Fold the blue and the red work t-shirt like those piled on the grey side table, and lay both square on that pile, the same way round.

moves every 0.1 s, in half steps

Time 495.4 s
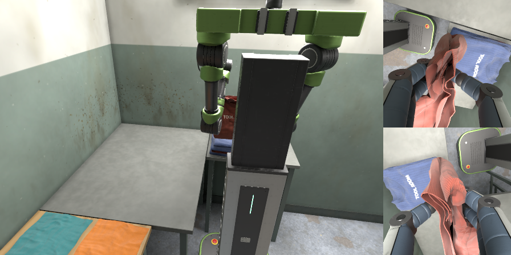C527 R598628591500600498478498402003t500490644i512509648m488511649e621636525 L547628597500600498498502600002t500506643i512486647m488487649e528639530

hold
R499496502 L499496502
R498492506 L498492506
R497488512 L497488512
R498486516 L498486516
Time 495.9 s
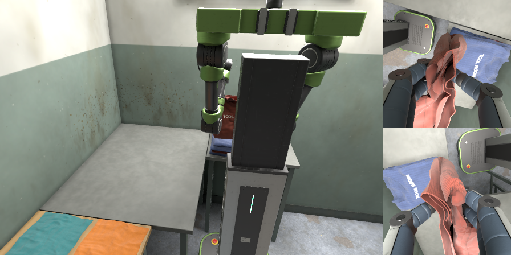C527 R597627592500600498478498402003t500490644i512509648m488511649e621636526 L547627598500600498498502600002t500506643i512486647m488487649e528638532

R497484518 L497484518
R496482520 L496484520
R498484516 L497484518
R498486514 L498486514502502501500
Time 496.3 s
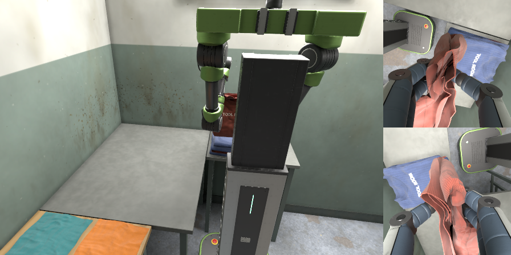C527 R597625595500600498479498402003t500490644i512509648m488511649e619635530 L546625602500600498498502600002t500506643i512486647m488487649e530637536

L498490508
R499494502
hold
hold
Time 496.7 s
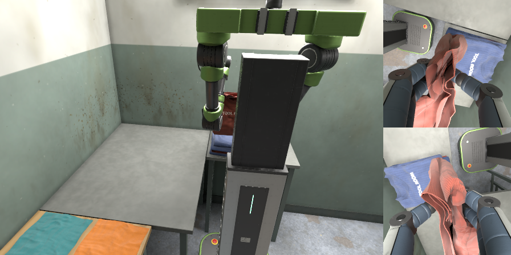C527 R597624597500600498478498402003t500490644i512509648m488511649e618634532 L546624603500600498499502600002t500506643i512486647m488487649e530637538

R501498498
hold
hold
hold
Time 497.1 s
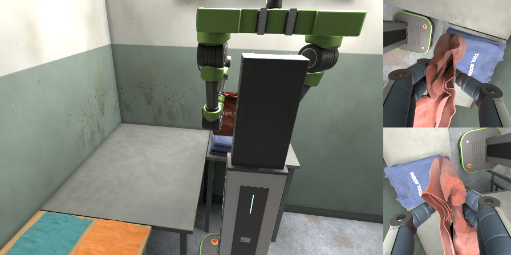C527 R596624597500600498478498402003t500490644i512509648m488511649e618634532 L546624603500600498499502600002t500506643i512486647m488487649e530637538

R501508496e500510500 L501508496e501510502
R501524496e500526500 L501524496e501526502
R501544496e501544498 L501544496e501544498
R501560498e504556495 L501560498e498554493
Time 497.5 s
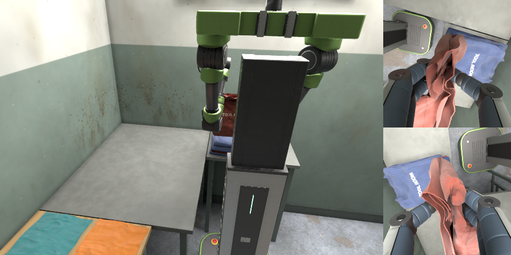C527 R597627596500600498478498402003t500490644i512509648m488511649e618637531 L546627603500600498499502600002t500506643i512486647m488487649e530640537

R501568498e504560493 L501568498e496558491
R501564498e504560495 L501564498e497560495
R501558498e501558498 L501558498e500558500
R501546496e496554507 L501546496e503554511
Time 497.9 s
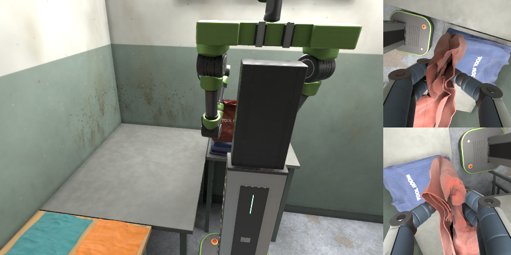C527 R596637597500600498478498402003t500490644i512509648m488511649e619646530 L546637603500600498499502600002t500506643i512486647m488487649e529649536

R501530496e495542511 L501530496e504542516
hold
hold
R501500498 L501500498
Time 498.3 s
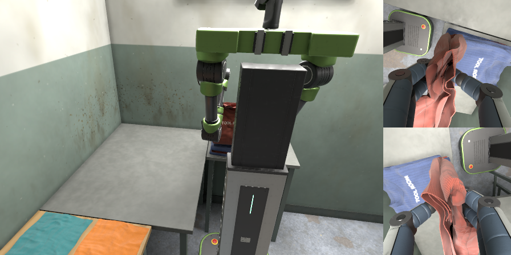C527 R597641597500600498478498402003t500490644i512509648m488511649e618652532 L546641603500600498499502600002t500506643i512486647m488487649e530655538

hold
hold
hold
hold
R502506499502500499500 L501506498
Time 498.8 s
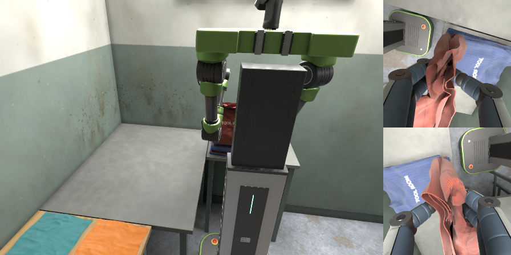C527 R596641597500600498478498402003t500490644i512509648m488511649e618652532 L546641603500600498499502600002t500506643i512486647m488487649e530655538

R502512499 L501514496
R502518499 L501520498
R502520501 L502520501
R502518507500500500500 L502516509500500500500
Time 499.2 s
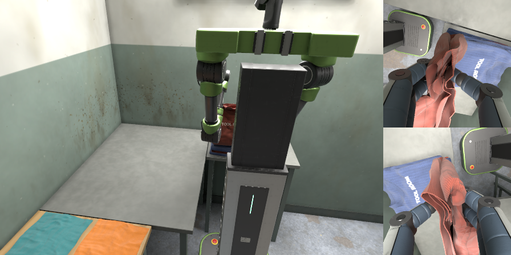C527 R597644597500600499479499402003t500490644i512509648m488511649e619652530 L546644603500600498499502600002t500506643i512486647m488487649e529655536

R503514518 L503514518
R505512526498500501500 L503512526498500501500
R506512531 L504512530
R505512533496500501500 L505512533498500501500
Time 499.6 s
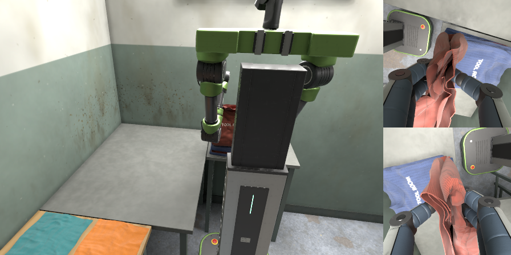C527 R597646600500600498479498402003t500490644i512509648m488511649e620652531 L546646607500600497499503600002t500506643i512486647m488487649e529655537

R505514533 L505512535498500501500
R505514535496500501500 L507514535496500501500
R504516537 L506516537
R506518539496500501500 L506518537496502501500
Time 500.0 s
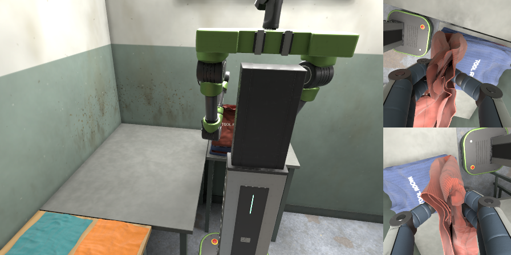C527 R598649606500600495479495402003t500490644i512509648m488511649e620651534 L547649613499600495499505600002t500506643i512486647m488487649e530654541

R508520540 L506520539
R507522541496500501500 L505522541496502501500
R507522541 L505524541
R507524541496500501500 L507524541496500501500
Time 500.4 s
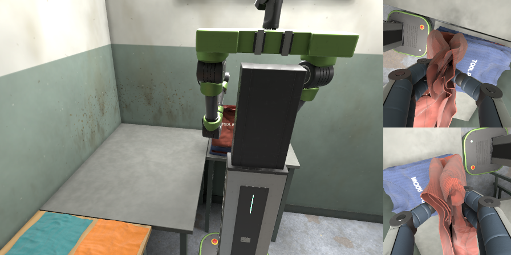C527 R599652613499600493479493402003t500490644i512509648m488511649e620650537 L548652619499600492499508600002t500506643i512486647m488487649e531653544

R507524541496500501500 L507526541496500501500
R507526541496500501500 L507526541494500500500
R506526543496500501500 L506528543
R507528541496500501500 L507528541494502500500
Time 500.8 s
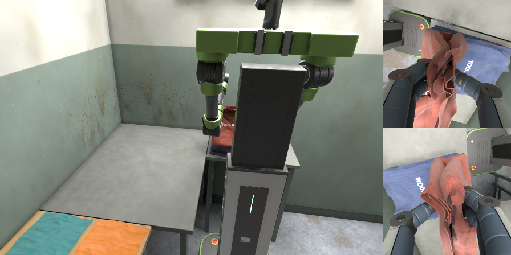C527 R600656620499599490480490403003t500490644i512509648m488511649e620648541 L549657626498599489499511599002t500506643i512486647m488487649e532652548

R506528543496500501500 L507528541
R507530541494500500500 L505530541496502501500
R507530541494500500500 L505530541496502501500
R507530541493500502500 L505530541494502500500
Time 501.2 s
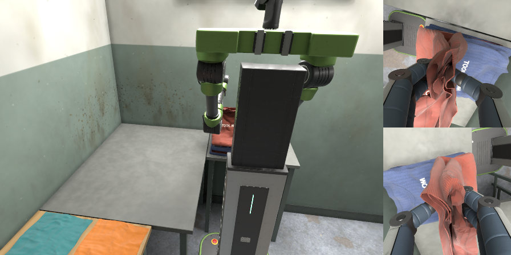C527 R601661627499599486480486403003t500490644i512509648m488511649e620647545 L550661633498599486500514599002t500506643i512486647m488487649e533650552

R507532541 L505532541494500500500
R508532540495500503500 L507532541494500500500
R506532539496498501500 L508532540494500500500
R506532539494498500500 L506532539496502501500
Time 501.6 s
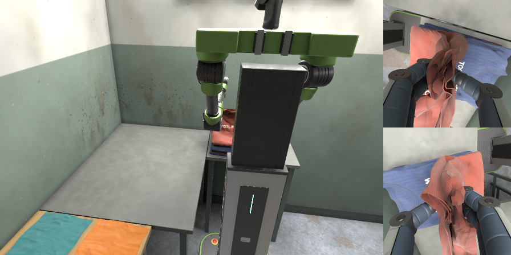C527 R602666633498599483480483403003t500490644i512509648m488511649e620644550 L551667639498598482500518598002t500506643i512486647m488487649e533648557

R508532540494500500500 L506534539496502501500
R508534540494500500500 L506534539496502501500
R506534537496500501500 L506534539494502500500
R506534537496500501500 L506534537494500500500
